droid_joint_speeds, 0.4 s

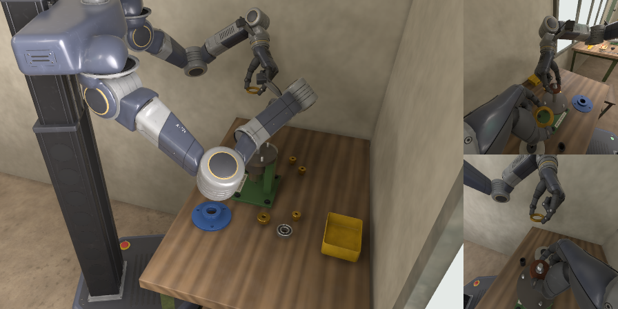R joints 34 69 -71 79 105 -80 -17, 457 -36 250, -46 19 -87, 39 92 -1, 23, tips 15 23 124, 15 76 125, 6 45 63, -10 42 56, -22 42 51. L joints 37 59 -46 87 89 -98 -4, 461 106 306, -41 -29 -87, -59 81 1, 28, tips 15 -17 124, 15 -74 125, 6 -45 62, -11 -43 56, -22 -41 51. Torso joints 581. Base. Camera 248 -970 821, 11 81 -58, 99 -12 2

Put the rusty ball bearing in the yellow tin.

[0.03, 0.19, 0.10, 0.02, 0.08, -0.07, 0.14, 0.93, 0.000, 0.000, 0.000, 0.000, 0.000, 0.000, 0.000, 0.000, 0.000, 0.000, 0.000, 0.000, 0.000, 0.000, 0.000, 0.00, 0.01, 0.00, 0.01, 0.00, 0.00, 0.01, 0.87, 0.000, 0.000, 0.000, 0.000, 0.000, 0.000, 0.000, 0.000, 0.000, 0.000, 0.000, 0.000, 0.000, 0.000, 0.000, -0.003, 0.000, 0.000, 0.000]
